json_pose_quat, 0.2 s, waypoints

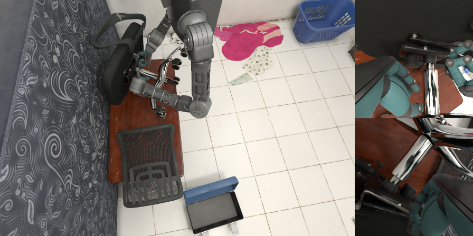R 316 -25 730, 89 -27 -36, -12 62 -78, 0, tips 17 38 107, 19 51 109, 7 45 63, -10 43 56. L 288 94 697, -69 -38 -62, -73 42 55, 22, tips 15 -28 124, 21 -66 126, 4 -66 125, -12 -66 122. Base. Camera 322 794 1839, -12 -32 -94, -95 32 1
{"right": {"position": [0.316, -0.025, 0.730], "rotation": [0.454, -0.277, 0.777, -0.338], "gripper": 0.000, "thumb": [0.017, 0.038, 0.107], "index": [0.019, 0.051, 0.109], "middle": [0.007, 0.045, 0.063], "ring": [-0.010, 0.043, 0.056]}, "left": {"position": [0.288, 0.094, 0.697], "rotation": [0.431, 0.536, -0.724, -0.058], "gripper": 0.022, "thumb": [0.015, -0.028, 0.124], "index": [0.021, -0.066, 0.126], "middle": [0.004, -0.066, 0.125], "ring": [-0.012, -0.066, 0.122]}, "base": [0.000, 0.000, 0.000]}

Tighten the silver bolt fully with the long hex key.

{"right": {"position": [0.316, -0.032, 0.738], "rotation": [0.471, -0.238, 0.789, -0.314], "thumb": [0.020, 0.056, 0.092], "index": [0.022, 0.036, 0.099], "middle": [0.007, 0.045, 0.064]}, "left": {"position": [0.288, 0.093, 0.697]}, "base": [0.000, 0.000, -0.001]}
